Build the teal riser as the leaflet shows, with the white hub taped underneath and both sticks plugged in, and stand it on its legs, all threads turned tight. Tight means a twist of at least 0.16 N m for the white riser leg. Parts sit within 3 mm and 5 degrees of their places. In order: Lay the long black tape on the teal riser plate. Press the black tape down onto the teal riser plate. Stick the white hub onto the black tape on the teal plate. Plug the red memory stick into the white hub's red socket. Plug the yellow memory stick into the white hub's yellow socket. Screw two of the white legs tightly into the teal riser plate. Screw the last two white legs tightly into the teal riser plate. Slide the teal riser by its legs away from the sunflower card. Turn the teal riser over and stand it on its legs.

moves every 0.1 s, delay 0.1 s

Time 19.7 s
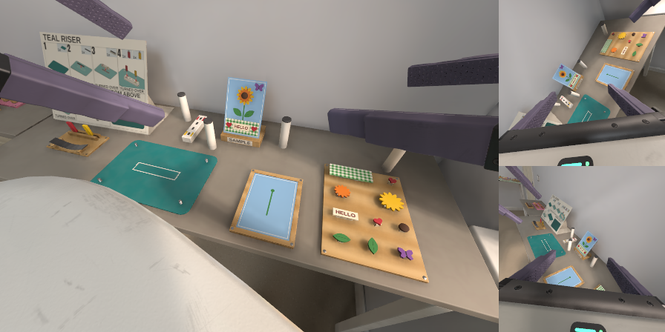C547 R537527305453542578583490555128e608559232 L467524314544568559541543419128e374518271

hold
B497500497
B491500488
B481500475
R500499498 B472501463
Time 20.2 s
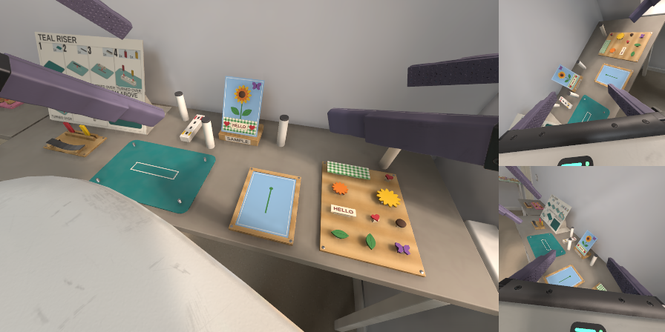C547 R537527305453542578583490555128e607559231 L467524314544568558541543419128e374518271

L500499498 B464502452
B457502443
R500500499 L500500500 B451503436
B447503430
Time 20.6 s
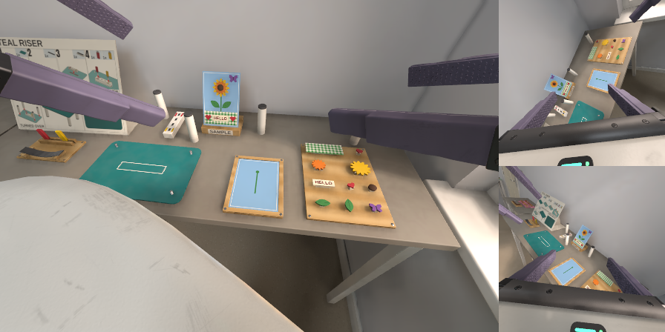C547 R537527305453542578583490555128e608559231 L467524314544568558541543419128e374517271

B444504427
L500500500 B443504425
B444504426
B447504429
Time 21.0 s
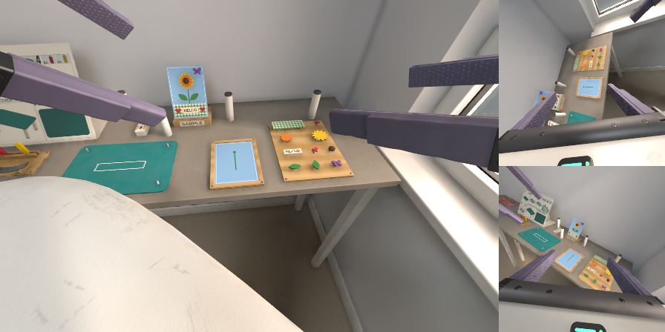C547 R537527305453542578583490555128e609559237 L468524315544568558541543419128e374517270

B450503434
B455503440
B462502448
B469501458
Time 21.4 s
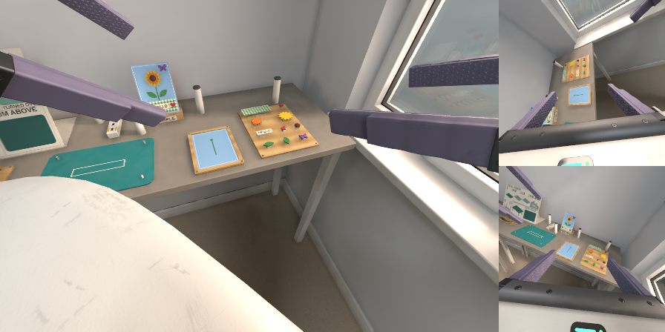C546 R537527305453542578583490555128e608559232 L468524315544568559541543419128e374517272

L500501501 B477501470
R500501502 B486501482
L499500501
R500501502 B500499505
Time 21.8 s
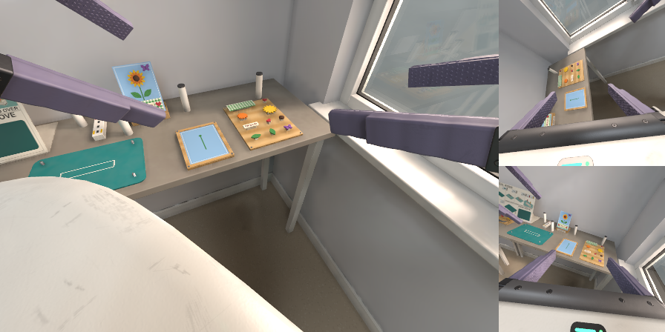C546 R537527305453542578583489555128e608559232 L467524314544568559541543420128e374518271

B501499515
B500500524
R498499500 L498500500 B500500532
B500500540
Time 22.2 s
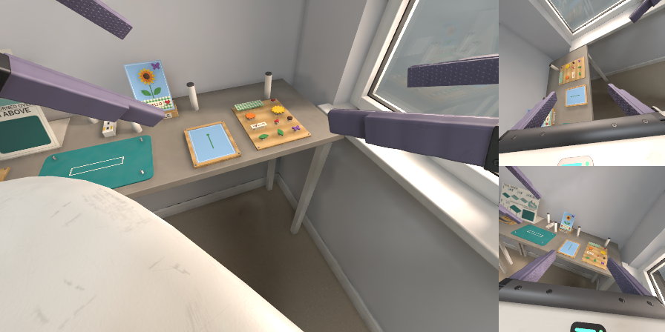C547 R537527305453542578583490555128e608559232 L467524314544568559541543419128e374518271

L500500500 B500500548
B500500555
B500500561
B499500567
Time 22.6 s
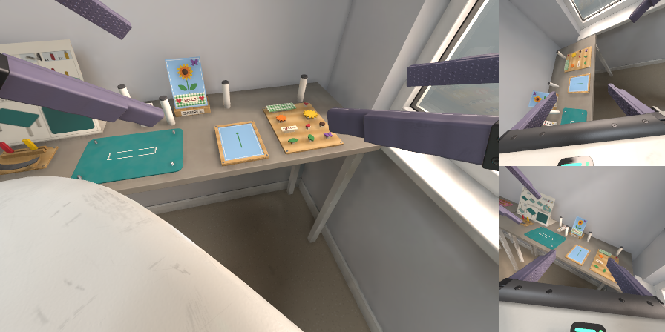C547 R537527306453542578583490555128e608559229 L467524314544568559541543419128e375518274

B499500572
R499500500 L499500499 B500500575
B501500577
B500500579
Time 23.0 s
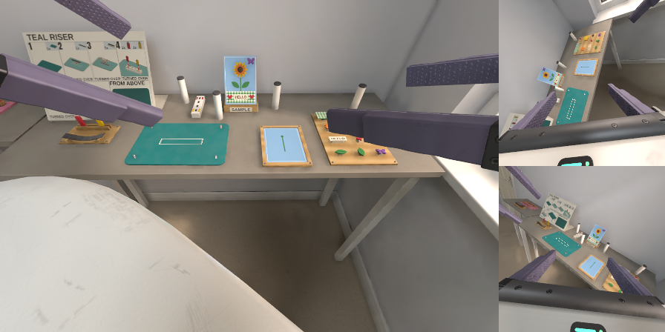C547 R537527306453542578583490555128e608559232 L467524314544568559541543419128e374518271

B500500579
B500500578
B500500577
B500500574
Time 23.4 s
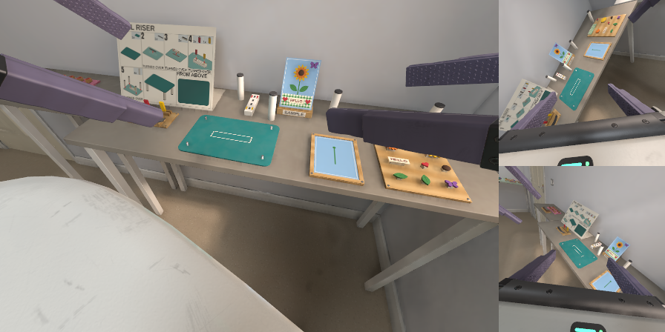C547 R537527306453542578583490555128e607559232 L467524314544568559541543419128e374518271

B500500570
B500500565
B500500559
B500500552
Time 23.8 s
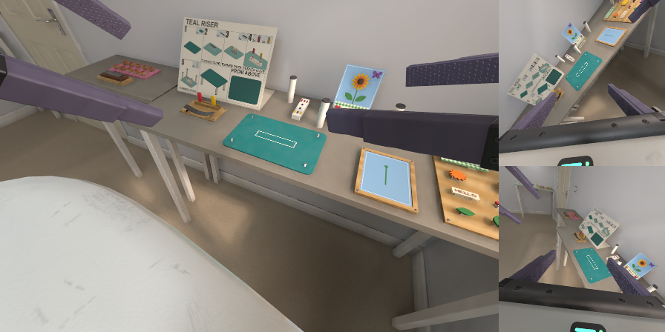C547 R537527306453542578583490555128e608559232 L467524314544568559541543419128e374518271

B500500545
R501500499 B500500537
L501500501 B500500529
B500500520
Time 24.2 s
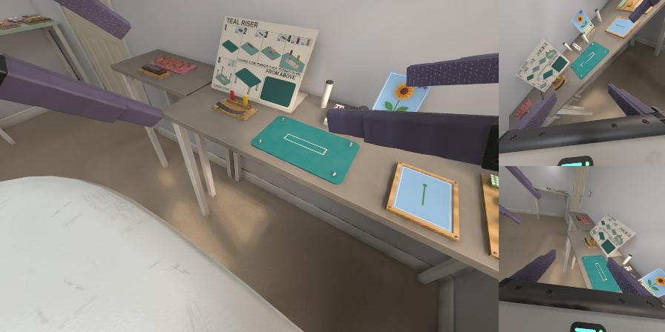C547 R537527305453542578583490555128e608559232 L467524314544568558541543419128e374518271

B500500511
R501500500 L501500500 B503500503
B514500499
B529500499
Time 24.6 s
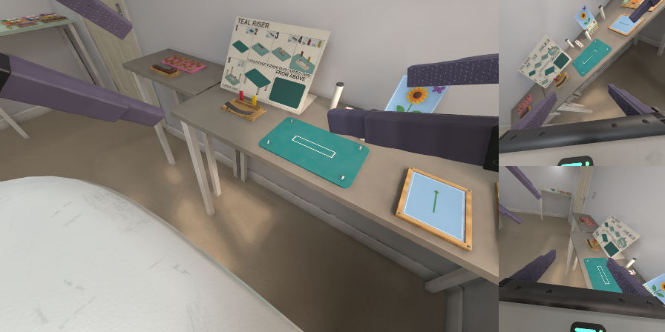C546 R537527306453542578583489555128e608559232 L467524314544568559541543420128e375518272

B543500500
B551500500
B555500500
B553500500
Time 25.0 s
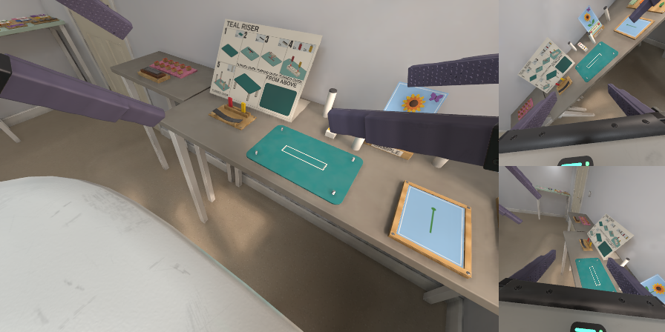C547 R537527305453542578583490555128e608559231 L467524314544568559541543419128e374518271

B546500500
B534500499
B519500500
hold
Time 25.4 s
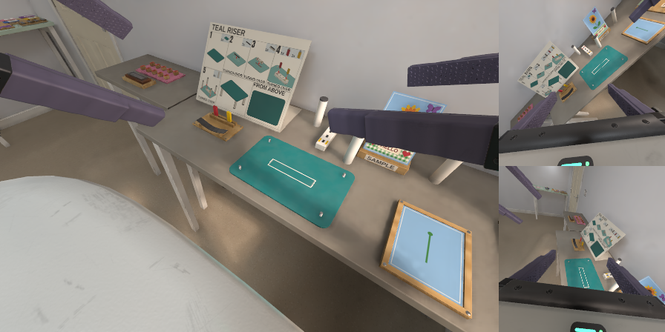C547 R537527305453542578583490555128e607559231 L467524314544569558541543419128e374518271

hold
hold
hold
hold
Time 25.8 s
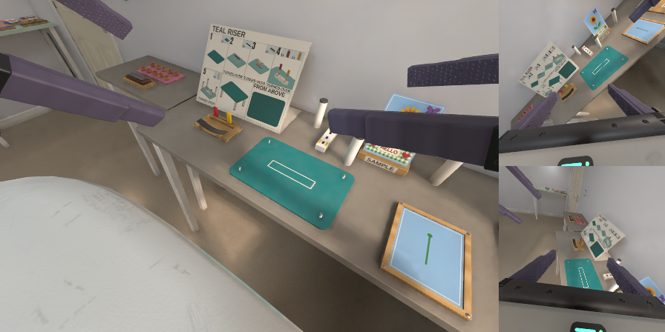C547 R537527305453542578583490555128e608559231 L467524314544568559541543419128e374518271

hold
hold
hold
L500498502499499498500
L501493506497498495500e500502506
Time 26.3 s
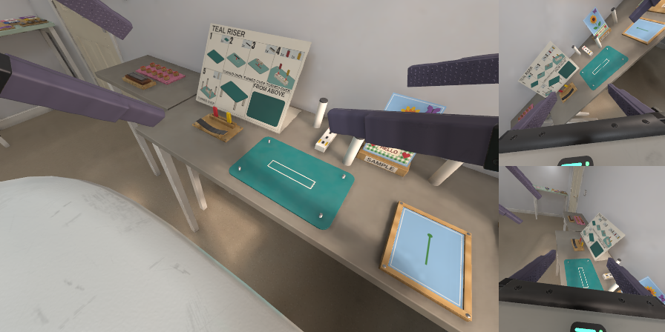C547 R537527305453542578583490555128e608559231 L467524315544568558541543419128e374518271

L501489511494497491500e501505513
L501486516491495487500e502508518
L500484522488493484500e503510522
L499485529484490483500e505508526
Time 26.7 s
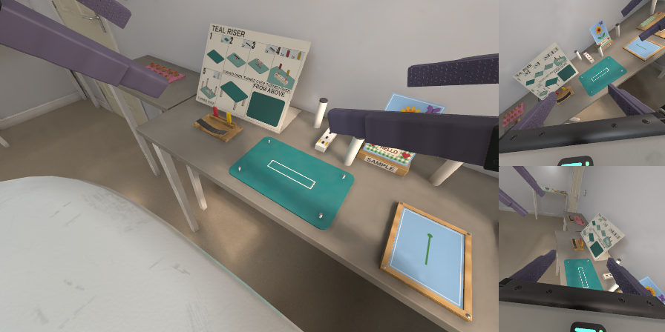C547 R537527305453542578583490555128e608559231 L468518322553567553554522418128e375521279

L499487537481488482500e506510529
L499492545478487481500e511512535
L500500552475485482500e513514537
L502511558472482484500e516512537
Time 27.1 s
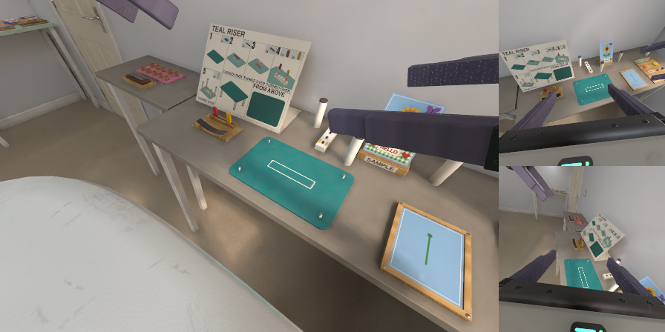C547 R537527305453542578583490555128e608559231 L467514338562566542567483428128e378525290

L505522561470480487500e520511538
L508533563468479491500
L511545561467477495500
Re500499500 L513555557468476499500e530507535
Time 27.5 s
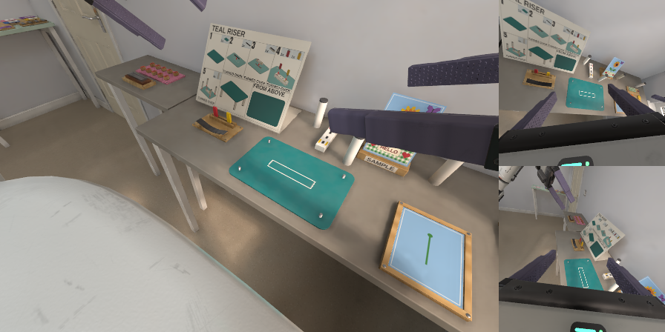C547 R537527305453542578583490555128e608559231 L470528368563573526578442476128e391531312

L513562551470475504500e532503530
L511567545472474509500e536502529
L509568537475474512500e537502527
Re500499500 L505563530479475514500e535500523
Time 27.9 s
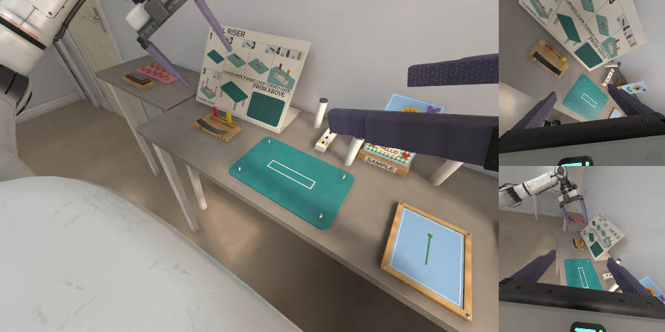C547 R537527305453542578583490555128e608559231 L475557388547588511582452532128e406533326

L499557524484476516500e534499520
L495548519488478518500e533498516
L492540515491480517500e531496513
L490532513494482516500e527498510
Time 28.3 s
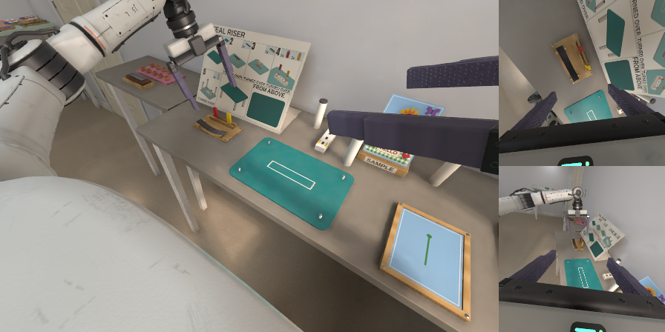C547 R537528305453542578583490555128e608560231 L474578396524597502575480563128e418533332

L488523511497484514500e523499509
L489516508498487512500e518497505
L491510506499491509500e514496504
L495505504500494506500
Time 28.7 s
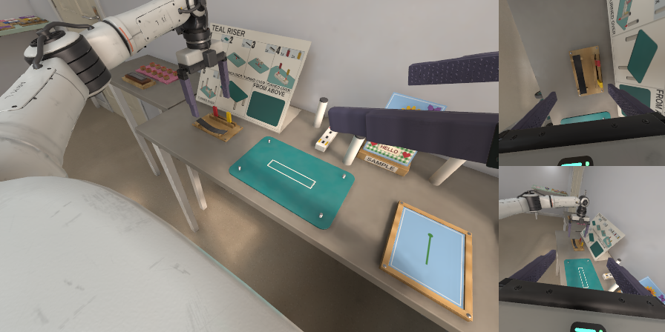C547 R537527305453542578583490555128e608559231 L469587400503600499560499580128e430531337

L498503502501497503500
hold
L499500500
hold
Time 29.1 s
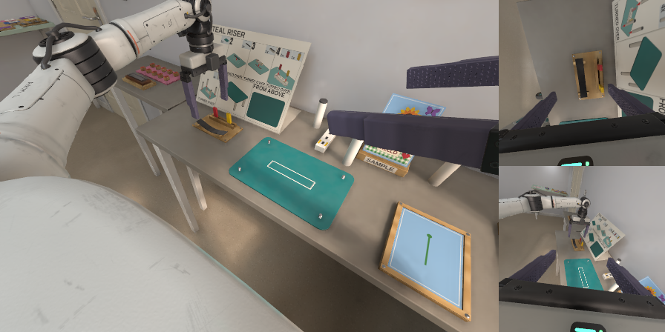C547 R537528305453542578583490555128e608560231 L468588401500600500558500582128e430531337

hold
L501492500500500500460
L500489500500500500460
L500510500500500500460
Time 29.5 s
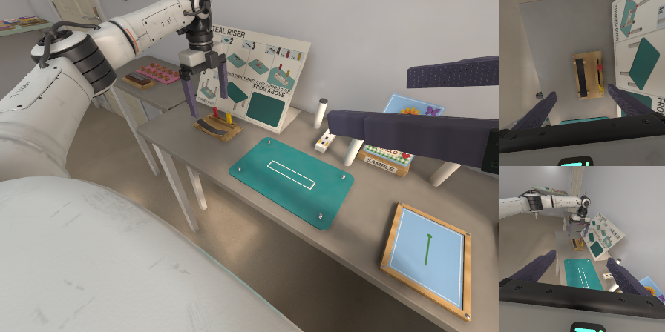C547 R537528305453542578583490555128e608559231 L469586401500600500558500582128e430531337

L500534500
L500538500500500500460
L500529500500500500460
L500515500500500500460
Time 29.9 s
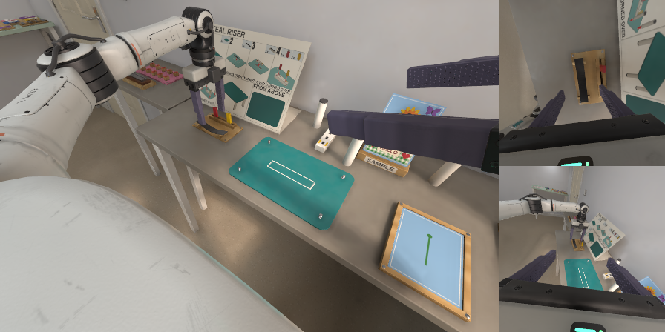C547 R537528305453542578583490555128e608559231 L468600401500600500558500582066e430536337

L500504500500500500470
hold
hold
L500511501500501500500
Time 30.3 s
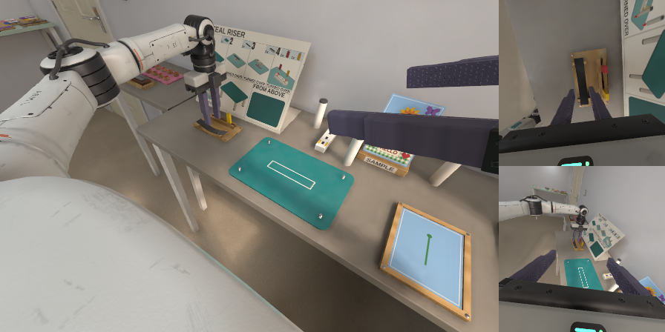C547 R537528305453542578583490555128e608559231 L468601401500600500558500582036e430536337

L500523502500502500500
L500526502
L501523501
L500517500
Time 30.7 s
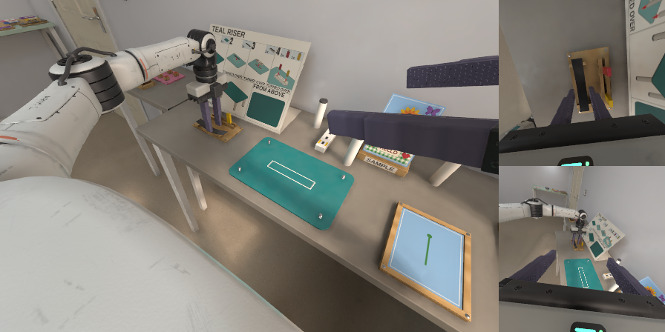C547 R537528305453542578583490555128e608559231 L468610401500600500559500581036e431539337

L500511500
L500505500
hold
L500505500500500500486
hold
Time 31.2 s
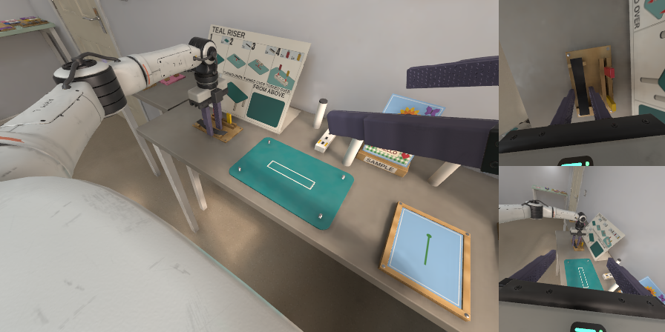C546 R537528306453542578583490555128e608560231 L468613402500600500559500581036e431541337

hold
hold
L500505500500500500495
hold
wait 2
